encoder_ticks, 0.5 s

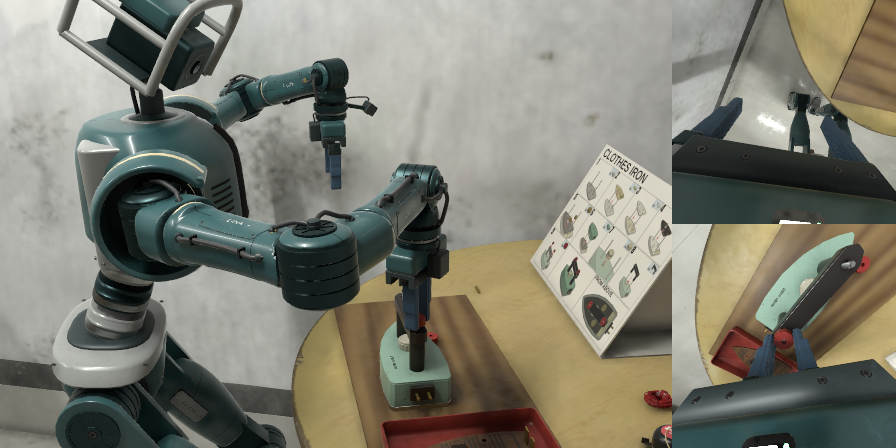R joints 95 53 -93 114 93 -90 -80, 415 -210 928, 0 0 -100, 62 78 0, 26. L joints 97 73 -76 126 -76 105 -125, 340 297 1009, 0 1 -100, 0 -100 -1, 110. Torso joints 342. Base. Camera 203 -1235 1467, 9 93 -35, 99 -10 -4
3133,2649,993,3347,3111,1025,1134,26,3147,2878,1182,3476,1178,3248,621,110,342,0,0,2048

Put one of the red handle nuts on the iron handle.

3139,2646,977,3345,3116,1035,1878,0,3145,2879,1180,3477,1175,3245,620,110,343,0,0,2048
